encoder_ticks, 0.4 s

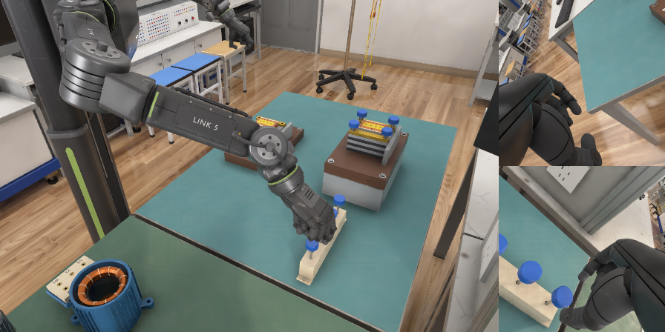R joints 88 78 -114 73 66 -37 52, 506 -613 113, -1 0 -100, 79 -61 -1, 24, tips 13 14 105, 13 65 105, 5 37 62, -8 34 55, -18 33 50. L joints 104 82 -119 125 64 -43 31, 453 288 182, 0 0 -100, -93 38 0, 16, tips 14 -20 90, 14 -59 92, 5 -36 62, -8 -34 55, -18 -33 50. Torso joints 745. Base. Camera 354 -1074 617, 7 81 -58, 99 -11 -3
3052,2934,749,2878,2805,1629,2637,24,13,14,105,13,65,105,5,37,62,-8,34,55,-18,33,50,3234,2979,696,3470,2779,1559,2403,16,14,-20,90,14,-59,92,5,-36,62,-8,-34,55,-18,-33,50,745,0,0,2048

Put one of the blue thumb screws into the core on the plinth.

3052,2933,750,2881,2800,1626,2643,24,13,14,105,13,65,105,5,37,62,-8,34,55,-17,33,50,3234,2979,696,3470,2779,1559,2403,15,14,-19,90,14,-59,92,6,-36,62,-8,-34,55,-18,-33,49,745,0,0,2048
